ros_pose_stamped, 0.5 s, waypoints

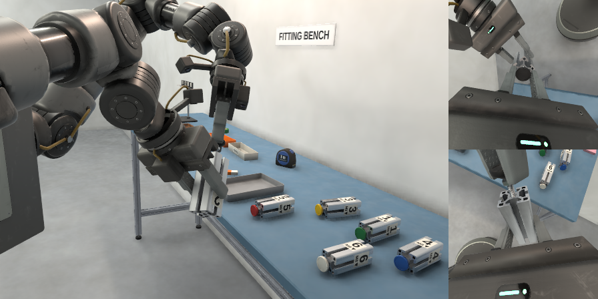R 467 202 194, 33 52 -79, 95 -17 28, 40. L 457 261 265, 11 -63 -77, -35 70 -62, 29. Camera 692 -336 419, -34 91 -26, 94 35 2
right_pose: {position: {x: 0.4672, y: 0.2018, z: 0.1937}, orientation: {x: -0.698, y: -0.638, z: -0.313, w: 0.087}}
right_gripper: {position: 0.0398}
left_pose: {position: {x: 0.4572, y: 0.2611, z: 0.2650}, orientation: {x: 0.184, y: -0.922, z: 0.339, w: 0.009}}
left_gripper: {position: 0.0294}

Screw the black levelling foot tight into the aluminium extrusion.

right_pose: {position: {x: 0.4667, y: 0.2015, z: 0.1944}, orientation: {x: -0.698, y: -0.638, z: -0.314, w: 0.088}}
right_gripper: {position: 0.0298}
left_pose: {position: {x: 0.4568, y: 0.2606, z: 0.2650}, orientation: {x: 0.368, y: -0.865, z: 0.331, w: 0.078}}
left_gripper: {position: 0.0379}
